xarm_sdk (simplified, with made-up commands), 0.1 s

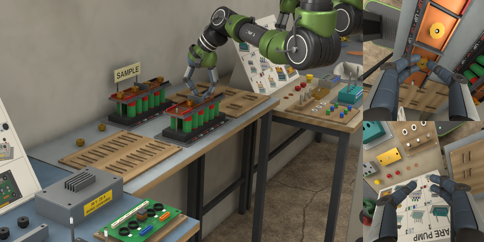R 328 -438 1058, 0 1 -100, 35 94 1, 26, tips 0 -22 145, 12 21 146, -12 21 147. L 431 69 957, 0 1 -100, 98 20 0, 11, tips 0 14 143, 12 -14 145, -12 -14 145. Base. Camera -234 1439 1463, 44 -82 -37, -88 -48 2
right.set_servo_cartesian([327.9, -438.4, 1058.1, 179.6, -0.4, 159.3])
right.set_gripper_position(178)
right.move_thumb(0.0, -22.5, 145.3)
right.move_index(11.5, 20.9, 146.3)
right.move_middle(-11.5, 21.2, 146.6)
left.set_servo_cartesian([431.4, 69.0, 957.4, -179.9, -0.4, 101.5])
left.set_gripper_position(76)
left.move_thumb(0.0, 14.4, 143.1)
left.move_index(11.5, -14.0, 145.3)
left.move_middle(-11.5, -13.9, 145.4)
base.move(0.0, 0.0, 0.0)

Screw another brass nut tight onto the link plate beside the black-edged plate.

right.set_servo_cartesian([328.0, -438.6, 1058.0, 179.6, -0.4, 159.3])
right.move_thumb(0.0, -22.4, 145.5)
right.move_index(11.5, 21.2, 146.3)
right.move_middle(-11.5, 21.2, 146.5)
left.set_servo_cartesian([431.6, 69.1, 957.0, -180.1, -0.3, 99.1])
left.set_gripper_position(0)
left.move_thumb(0.0, -7.4, 132.1)
left.move_index(11.5, 5.1, 137.2)
left.move_middle(-11.5, 3.7, 138.2)
base.move(-0.1, 0.1, 0.0)
